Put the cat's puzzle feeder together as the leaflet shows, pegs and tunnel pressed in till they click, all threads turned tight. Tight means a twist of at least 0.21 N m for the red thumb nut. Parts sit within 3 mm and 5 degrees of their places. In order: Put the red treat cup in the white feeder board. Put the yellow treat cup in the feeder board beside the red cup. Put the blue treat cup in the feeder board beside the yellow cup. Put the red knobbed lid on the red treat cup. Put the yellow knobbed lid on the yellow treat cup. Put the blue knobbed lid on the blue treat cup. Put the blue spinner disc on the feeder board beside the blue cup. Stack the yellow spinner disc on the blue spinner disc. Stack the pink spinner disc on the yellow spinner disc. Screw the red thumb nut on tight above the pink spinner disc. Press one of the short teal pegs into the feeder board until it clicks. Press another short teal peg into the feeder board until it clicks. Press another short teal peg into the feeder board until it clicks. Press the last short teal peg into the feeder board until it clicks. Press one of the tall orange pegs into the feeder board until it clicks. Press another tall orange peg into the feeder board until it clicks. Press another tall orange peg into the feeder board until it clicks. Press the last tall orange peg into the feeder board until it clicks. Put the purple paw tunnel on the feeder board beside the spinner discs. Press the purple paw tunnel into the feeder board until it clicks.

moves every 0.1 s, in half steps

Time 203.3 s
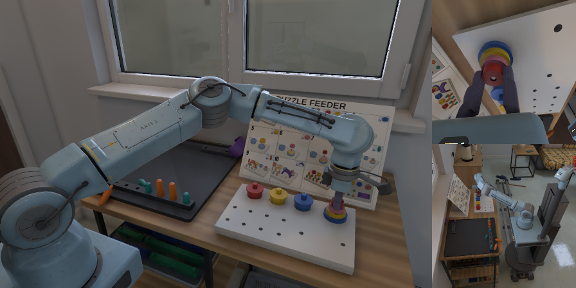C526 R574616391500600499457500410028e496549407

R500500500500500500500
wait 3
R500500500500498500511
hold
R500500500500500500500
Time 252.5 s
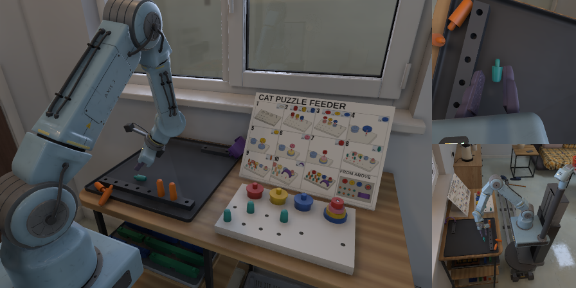C526 R431615454438577514499482598030e458506409

R508508501476532528500
R506516502485522520500
R502528501493510510500
R498526499
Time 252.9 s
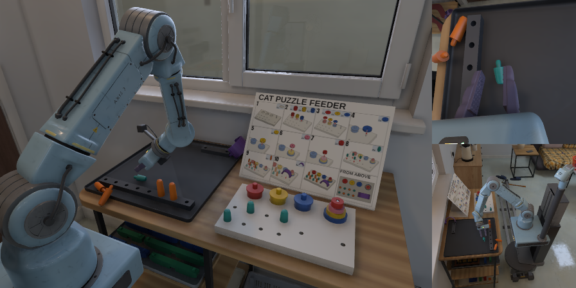C526 R433619455427566517523500597030e464512412

R498514499500500500500
hold
hold
hold
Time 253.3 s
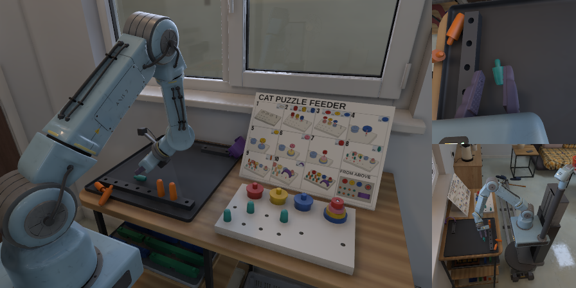C526 R432621455427566517523500597030e464513412

R501508498
R501520498501502498500
R501528498
R499532497
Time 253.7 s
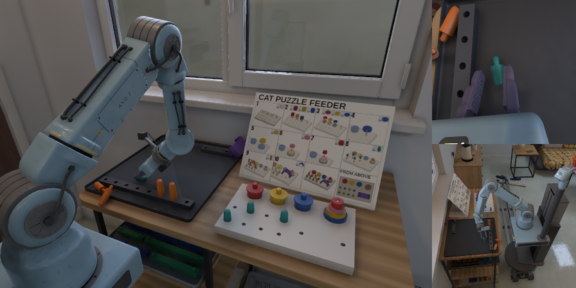C526 R432626454428567518524500597030e466516414

R498528499
R498520499
R500512500
R502506501
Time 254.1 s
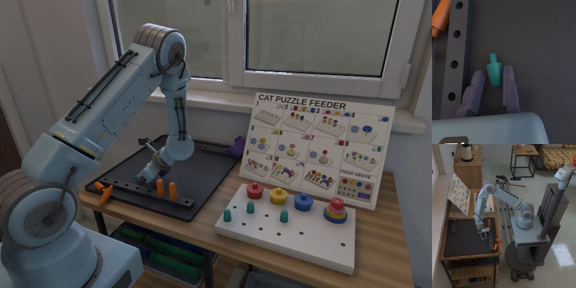C526 R432630454428567518524500597030e468520416

R500502500
R500502500500500500470
hold
hold
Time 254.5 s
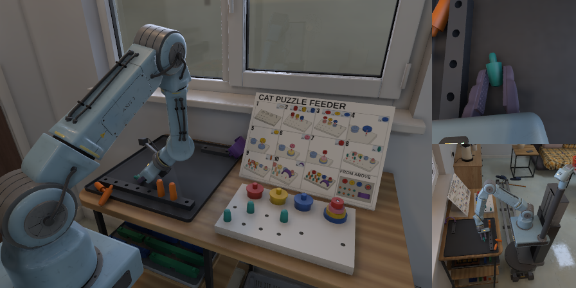C526 R432630454428567518524500597020e468520416

hold
hold
hold
hold
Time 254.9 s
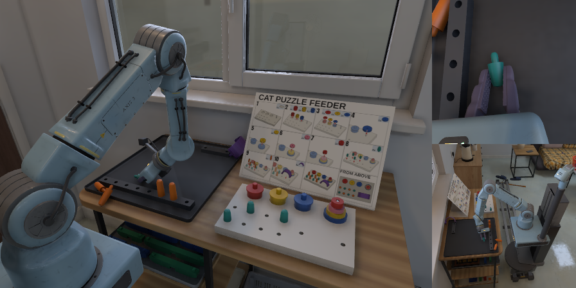C526 R432630454428567518524500597019e468520416

hold
R500484500
R503466497501500498500
R519448485504496487500
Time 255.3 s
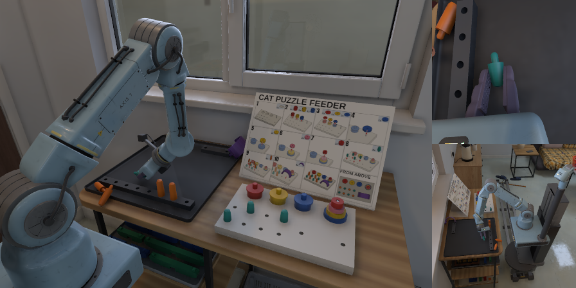C526 R433625454429568518524499597019e466517414

R538436472510492474500
R558438457515486459500
R571450447517480447500
R579454443517476440500
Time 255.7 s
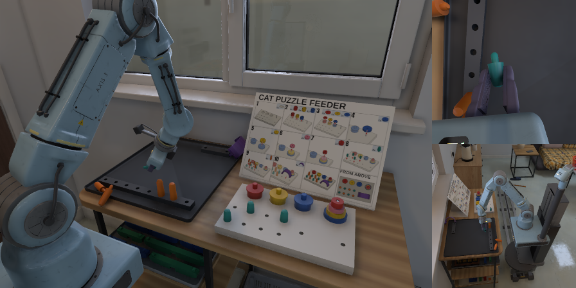C526 R445613445449584520511483598019e457499400

R579458441515474440500
R582464440515472440500
R584468439513468439500
R587476437512466443500
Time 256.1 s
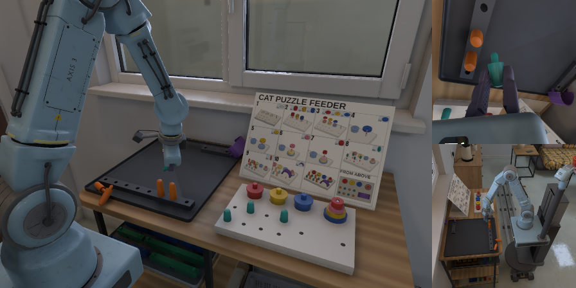C526 R465604431490596525475473593019e446486385

R584484439510466449500
R568490450508472461500
R546494466506480475500
R536496472504484482500
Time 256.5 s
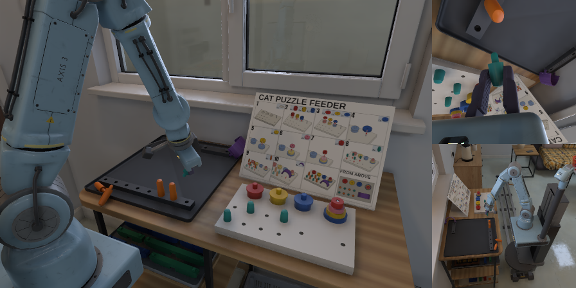C526 R478602421510595530451478584019e448483374

R534496473505486483500
R535496475505486483500
R535496475504486487500
R533496475506486489500
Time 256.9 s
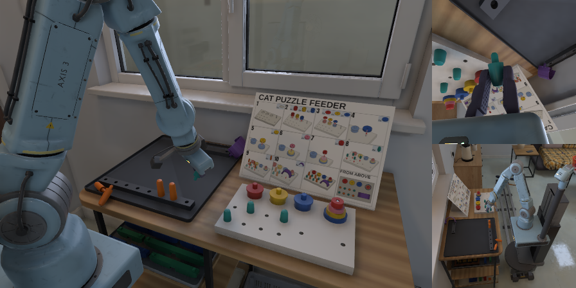C526 R485601416516592534441481578019e455483365

R533496475506486487500
R533494475506486487500
R536496474506486487500
R542500467508484488500
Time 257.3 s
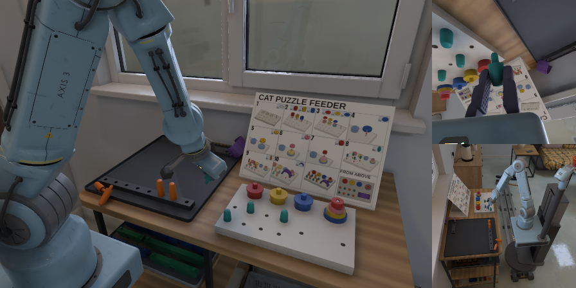C526 R492600410521589540431484571019e462485352

R549504463511482487500
R553504460511482485500e544530415
R561512452512480483500
R572522445514478481500
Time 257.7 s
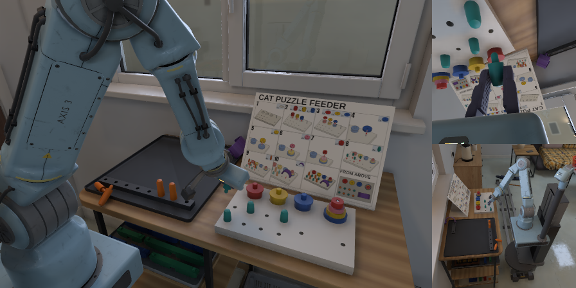C526 R506602399524582552418489556019e473492333

R578530441517478480500
R573534441515480478500
R562542450511484478500
R548548461507490479500
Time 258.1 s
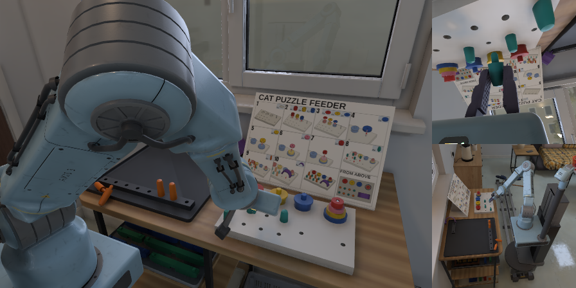C526 R521611387528572563410497543019e484511307

R528544477502494486500
R511536491
R503522499
hold
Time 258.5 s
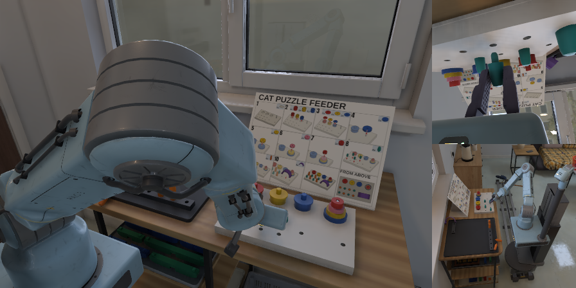C526 R524617385530570564409501541019e489520303

hold
hold
R500506500501500498500
R498510499
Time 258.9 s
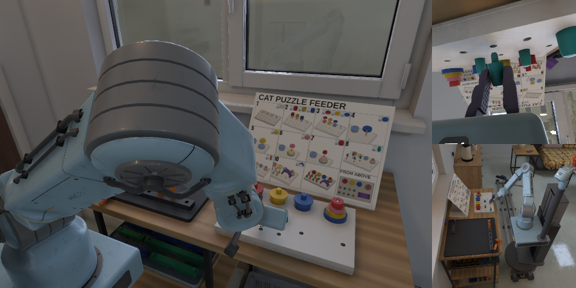C526 R524618385531570564409502541019e489520303

R497510501
R499510502501500498500
R500512500
R501512498
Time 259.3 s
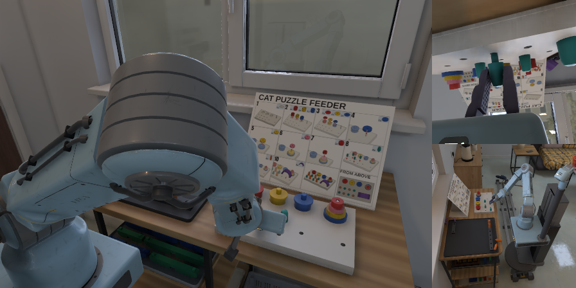C526 R524620386531570565409502541019e491522303

R500510500
R499512502
R500514500
R502516501
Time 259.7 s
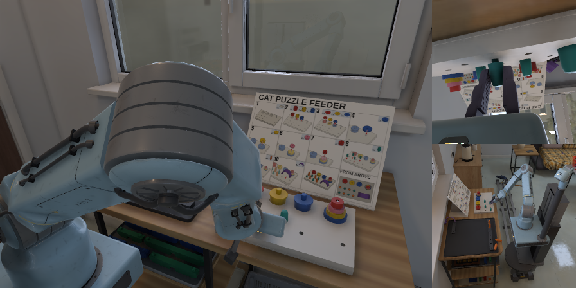C526 R524622385531569565409503541019e492524303

R501514503
R501516503
R501516503
hold
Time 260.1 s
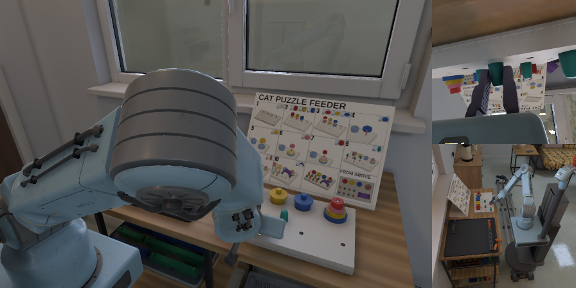C526 R524624385532569565409503541019e493525303

R502506501
R502502501
R501498503
hold
hold
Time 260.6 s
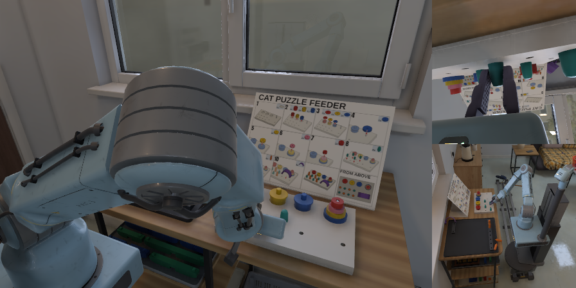C526 R524624385531570564409502542019e493525304

R500500500
hold
hold
hold
R500500500500500500511
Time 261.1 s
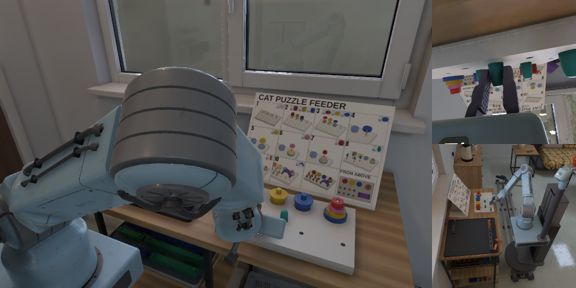C526 R524624385531570565409502542019e493525303

hold
hold
hold
hold
R499496502
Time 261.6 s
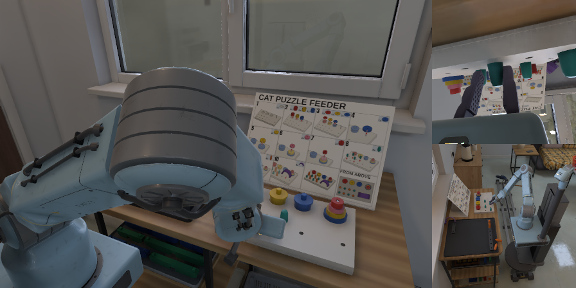C526 R524624385531570565409502541030e493525303

R497490503
R497478503
R495468503
R485460508495500503500
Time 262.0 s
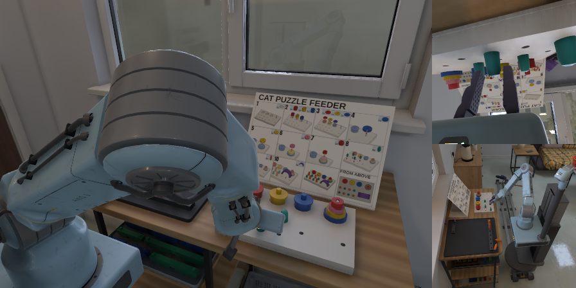C526 R523619386531570565409502542030e490521304

R469458518489500507500
R443464534482500509500
R425476543475500511500
R420482548471500512500
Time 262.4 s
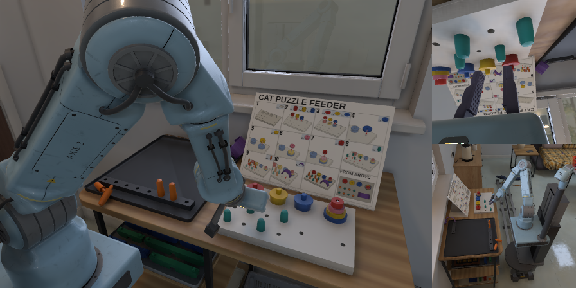C526 R511611393526579555409502542030e483503323

R425486543473500512500e447430628
R434488538477500514500e450450606
R446492531480500510500e454464586
R452494527483500507500e453470582
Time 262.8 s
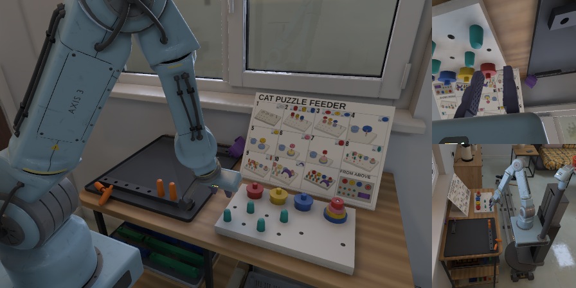C526 R497609401519590539409501542030e472491347

R454494525485500508500
R459494525485500508500
R462496521486500506500
R462496520486498506500
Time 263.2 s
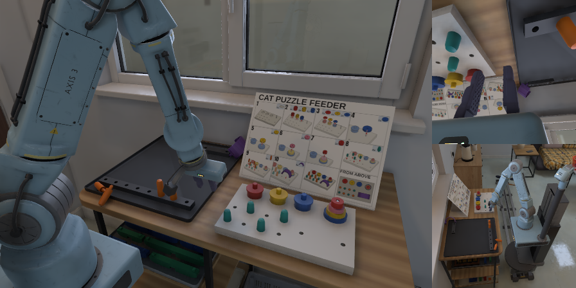C526 R488608406515594531409501542030e461486363

R464496522487500507500
R464496522487500507500
R462498521486500506500
R457496524486500506500e457498543
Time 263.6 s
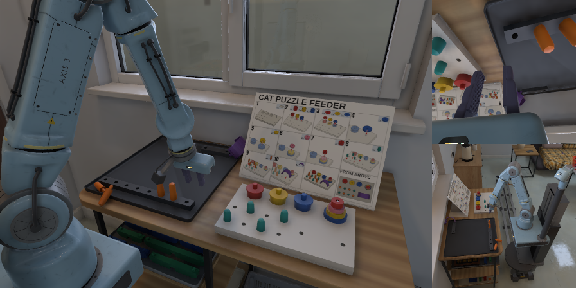C526 R480607410510597521409501542030e450484375

R454498525486500506500e464500533
R457498524485500508500e469502532
R451498529482500509500e468504536
R442500532480500510500e466506540
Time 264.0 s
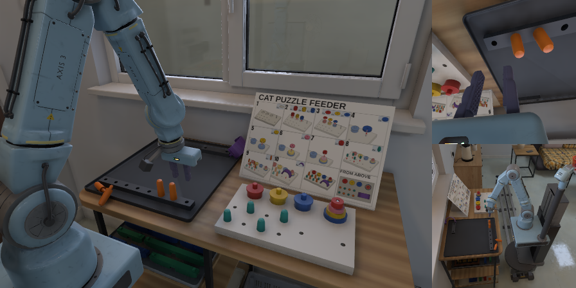C526 R469606417505600508409501542030e442484382

R450508526483498507500e480510538
R474518515491498503500e498512533
R492518506497500503500e505510523
Re504506508
